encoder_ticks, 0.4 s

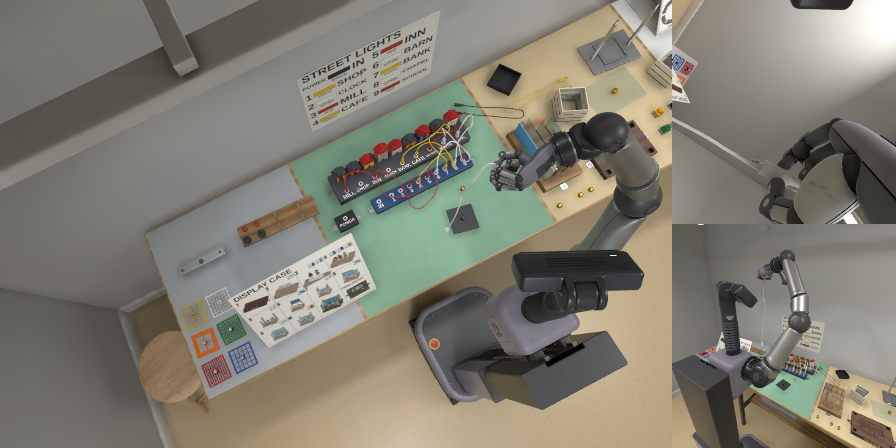R joints 158 29 88 60 -16 -73 -90, 333 31 791, 70 58 -41, -64 77 0, 2, tips 14 28 90, 16 46 91, 5 38 53, -8 36 47. Torso joints 821. Base. Camera 112 383 1687, 28 -4 -96, -44 -89 -9
3848,2376,3045,2733,1870,1216,1028,2,14,28,90,16,46,91,5,38,53,-8,36,47,821,0,0,2048

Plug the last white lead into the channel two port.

3848,2375,3045,2733,1870,1216,1028,0,15,38,85,18,37,85,5,38,53,-8,36,47,821,0,0,2048
